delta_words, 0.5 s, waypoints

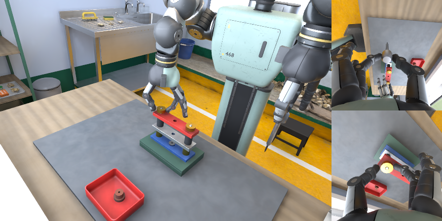R 17 369 591, 0 100 1, 100 0 -5, 31, tips 0 -26 145, 23 78 145, 0 23 146, -23 77 145. L 276 236 393, -1 100 0, -69 -1 -73, 20, tips 0 20 144, 23 -78 145, 0 -18 146, -23 -78 145. Base. Camera 532, 5 54 84, 100 -8 0

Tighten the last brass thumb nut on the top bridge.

R away 1 ccw 66 open 1t500499500i500521487m500500500r500521487 L right 0 close 15t500487495i500499500m500518493r500499500 B500500500
